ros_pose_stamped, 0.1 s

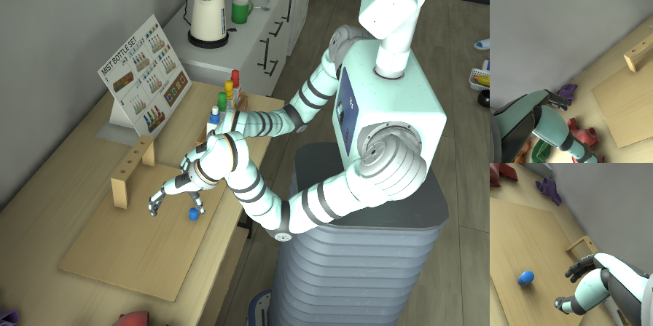R 425 -90 922, -1 -1 -100, 100 3 -1, 35, tips 12 15 104, 20 62 106, 5 63 105. L 455 215 1104, 0 0 -100, -100 0 0, 81, tips 13 10 103, 18 -89 104, 3 -89 105. Base. Camera 390 990 1926, -7 -75 -66, -100 2 7
right_pose: {position: {x: 0.4249, y: -0.0904, z: 0.9217}, orientation: {x: 0.698, y: 0.716, z: -0.006, w: 0.002}}
right_gripper: {position: 0.0351}
right_thumb: {thumb_x: 0.0122, thumb_y: 0.0151, thumb_z: 0.1042}
right_index: {index_x: 0.0205, index_y: 0.0625, index_z: 0.1055}
right_middle: {middle_x: 0.0054, middle_y: 0.0631, middle_z: 0.1050}
left_pose: {position: {x: 0.4545, y: 0.2146, z: 1.1036}, orientation: {x: 0.707, y: -0.707, z: -0.001, w: 0.000}}
left_gripper: {position: 0.0806}
left_thumb: {thumb_x: 0.0128, thumb_y: 0.0103, thumb_z: 0.1033}
left_index: {index_x: 0.0178, index_y: -0.0890, index_z: 0.1043}
left_middle: {middle_x: 0.0035, middle_y: -0.0895, middle_z: 0.1053}
base: {forward: 0.0000, left: 0.0000, turn_left: 0.000}

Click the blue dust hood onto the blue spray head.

right_pose: {position: {x: 0.4332, y: -0.0512, z: 0.8852}, orientation: {x: 0.672, y: 0.740, z: -0.002, w: 0.002}}
right_thumb: {thumb_x: 0.0124, thumb_y: 0.0143, thumb_z: 0.1042}
right_middle: {middle_x: 0.0053, middle_y: 0.0626, middle_z: 0.1049}
left_pose: {position: {x: 0.4544, y: 0.2150, z: 1.1034}, orientation: {x: 0.707, y: -0.707, z: -0.001, w: 0.001}}
